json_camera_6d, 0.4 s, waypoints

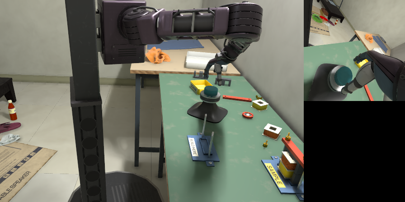R 254 -91 1062, -4 90 44, -41 -42 81, 79, tips 13 -7 104, 20 84 105, 5 86 105, -9 34 56, -18 33 50. Base. Camera 1338, 4 -89 -44
{"arm": {"position": [0.254, -0.091, 1.062], "rotation": [-0.912, 0.147, -0.384, -0.409, -0.420, 0.810], "gripper": 0.079, "thumb": [0.013, -0.007, 0.104], "index": [0.020, 0.084, 0.105], "middle": [0.005, 0.086, 0.105], "ring": [-0.009, 0.034, 0.056], "little": [-0.018, 0.033, 0.050]}, "base": [0.000, 0.000, 0.000]}

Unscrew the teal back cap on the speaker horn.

{"arm": {"position": [0.253, -0.064, 1.075], "rotation": [-0.881, 0.175, -0.440, -0.472, -0.411, 0.780], "gripper": 0.067, "thumb": [0.013, -0.004, 0.104], "index": [0.020, 0.083, 0.105], "middle": [0.005, 0.083, 0.105], "ring": [-0.009, 0.034, 0.056], "little": [-0.018, 0.033, 0.050]}, "base": [0.000, 0.000, 0.000]}
